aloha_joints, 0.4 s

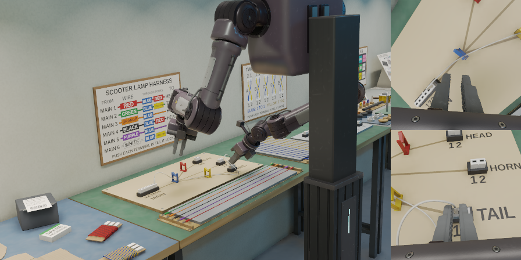R joints -12 17 -46 89 30 -29 18, 417 -72 838, 70 9 -71, 12 -99 0, 9. L joints 1 26 -23 103 -41 -71 22, 460 172 929, 35 4 -94, -69 -66 -29, 15. Torso joints 918. Base. Camera -939 1242 1442, 75 -62 -24, -65 -76 -5
[0.024, 0.452, -0.410, 1.796, -0.720, -1.244, 0.391, 0.14, -0.211, 0.296, -0.801, 1.556, 0.517, -0.503, 0.315, 0.08, 0.918, 0.000, 0.000, 0.000]

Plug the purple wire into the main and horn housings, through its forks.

[0.119, 0.752, -0.801, 1.911, -0.440, -1.261, 0.358, 0.14, -0.256, 0.392, -0.833, 1.736, 0.562, -0.665, 0.162, 0.09, 0.918, 0.000, 0.000, 0.000]
